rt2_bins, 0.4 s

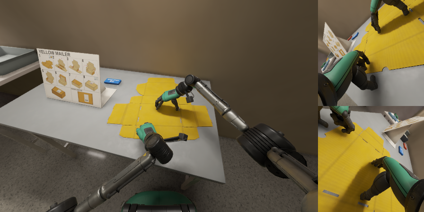R 576 -47 795, 2 3 -100, 8 100 3, 96, tips 15 -14 122, 21 106 124, 4 107 125, -13 107 122, -28 104 102. L 395 53 785, 12 18 -98, -93 -33 -17, 24, tips 16 -19 107, 17 -73 107, 6 -44 74, -10 -40 66, -21 -39 60. Base. Head 0 38. Camera 150 0 1270, 69 0 -73, 0 -100 0

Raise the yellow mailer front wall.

0 128 128 128 128 128 128 17 128 128 128 128 128 128 128 127 127 128 128 128 128 128 128 128 128 124 128 128 128 187 128 134 129 127 122 131 128 128 129 128 128 130 127 128 129 128 128 128 128 128
